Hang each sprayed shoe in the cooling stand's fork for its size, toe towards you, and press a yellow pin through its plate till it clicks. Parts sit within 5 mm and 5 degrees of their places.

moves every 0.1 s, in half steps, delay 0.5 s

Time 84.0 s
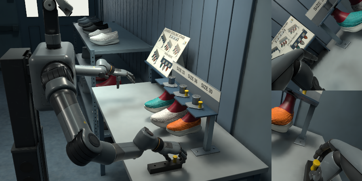C523 R548697515525593528597474501034t517521623i526571625m506572624r485573621e461629435 L484671693529592526408534482096t517512622i529395624m506393625r482393621e364629646

R503508499t500505500i500496500r500495500
Ri500496500m500495500r500495500
Rt499503500i500496500m500495500r500495500
Rt499502500i500496500m500495500r500495500
Rt499502500i500495500m500495500r500495500
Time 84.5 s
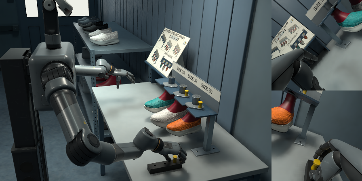C523 R548697515524593528597474501031t517523624i526571625m506571624r485571621e460629435 L484671693529592526408534482096t517512622i529395624m506393625r482393621e364629646

Rt499502500i500495500m500495500r500494500
Rt499503500i500495500m500495500r500494500
Ri500495500m500495500r501494500
Rt500498500i500495500m500495500r501494500
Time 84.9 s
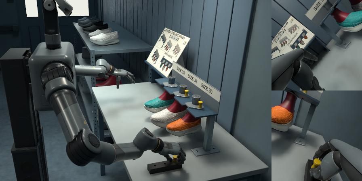C523 R548697515525593527597474501020t518528623i525565625m506565624r486565621e461629435 L484671693529592526408534482096t517512622i529395624m506393625r482393621e364629646

Ri500500499m500495500r500495500
Rt500506499i500496498m500499499
Rt501521493i499488495m500496497
R498500499t503533486i498481493m500493495
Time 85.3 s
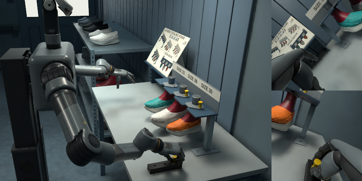C523 R548697515525593527597474501011t517531623i525560625m506558624r486558621e461629435 L484671693529592526408534482096t517512622i529395624m506393625r482393621e364629646

R500486500t504535483i498480492m500490495
R503470499m500489495
R503456499t506534484m500488494r500499500
R502454501
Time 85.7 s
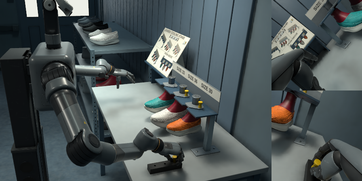C523 R548697515525593527597474501009t517531623i524558624m506556625r487552621e461629435 L484671693529592526408534482096t517512622i529395624m506393625r482393621e364629646

R504462501
R501472503500498500500t506528488i499486494m500489495
R500484500t506524490i499488495m500490495
hold
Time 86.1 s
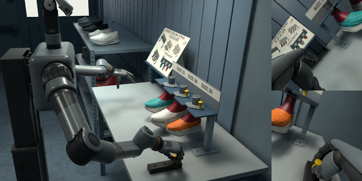C523 R548694515524593527597475501005t515534622i524555624m506556624r487552621e461628434 L484671693529592526408534482096t517512622i529395624m506393625r482393621e364629647

hold
hold
R499476502499498502500
R500450506e516460490
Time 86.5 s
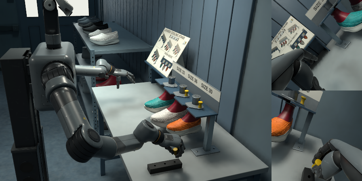C523 R548686515525593527597474502005t515534622i524555624m506557625r487551621e461623432 L484671693529592526408534482096t517512622i529395624m506393625r482393621e364629646

R501426517497496503500t506526489m500489495
R498412531496492505500
R499406548496490507500t506529487i499485493m500488494
R500410563496492507500
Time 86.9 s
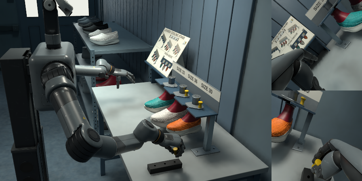C523 R548686515524593527597474502005t516534623i524555624m506557624r487551621e461623432 L484671693529592526408534482096t517512622i529395624m506393625r482393621e364629646

R501422576496492505500t506531486i499484493
R500430584494492504500e559490544
R501438593494492504500e566492557
R502446597496492505500t506533483i499482491m500487493e566494568
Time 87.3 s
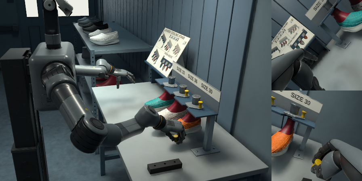C523 R548669520520594526597477507005t517534623i524555624m506556624r487551621e466613431 L484671692529592526408534482096t517512622i529395624m506393625r482393621e364629646

R503452600497492503500
R505460602497494503500i499482492
R504466604497494503500t506533484
R506468605497494503500
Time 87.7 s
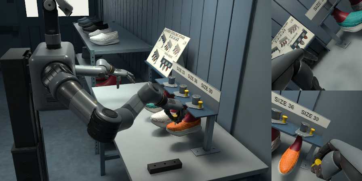C523 R548652537515596524597481513004t517535623i524555624m506556624r487551621e477608438 L484671692529592526408534482096t517512622i529395624m506393625r482393621e364629646

R506474605497494503500e540486597
R507478607497494501500e533480599
R508482610497494501500
R511486609499496502500
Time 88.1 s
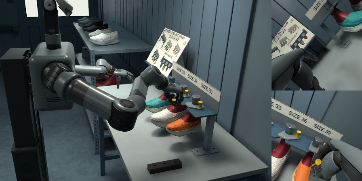C523 R549642560510597522597485519004t517535622i524555624m506557625r487551621e491608455 L484671693529592526408534482096t517512622i529395624m506393625r482393621e364629646

R513492609499496502500
R516496606499496502500
R520498607500496500500e486476613
R523502604500498500500e475472616
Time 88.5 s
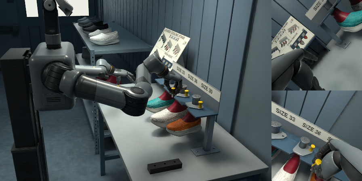C523 R550637584507598520596488524004t517535622i524555624m506557625r487551621e501605477 L484671693529592526408534482096t517512622i529395624m506393625r482393621e364629646

R522506593500498500500
R523508579m500485492
R520508555
R516508535
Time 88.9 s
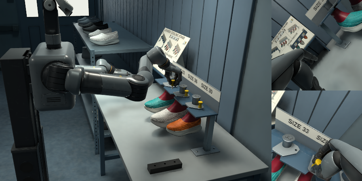C523 R553635608504598518596491528004t517535622i524555624m506557625r487551621e502602502 L484671693529592526408534482096t517512622i529395624m506393625r482393621e364629646

R510504516e480490529
R506500502
hold
hold
